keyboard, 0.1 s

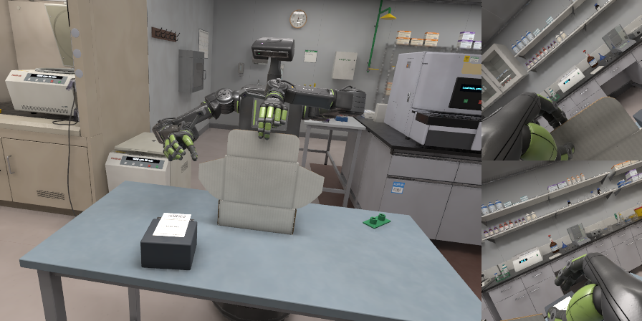R -138 277 847, 52 34 -79, -70 -36 -61, 32, tips 15 23 124, 24 70 125, 6 70 125, -9 40 66, -21 39 59. L 79 196 815, -7 84 -54, 10 54 83, 21, tips 15 -29 124, 23 -66 125, 6 -65 125, -10 -40 66, -21 -39 59. Base. Camera 1342, 2 31 95, 100 -7 0

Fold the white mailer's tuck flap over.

L> x6 thumb 0 -1 1 index 0 2 0 middle 0 4 0
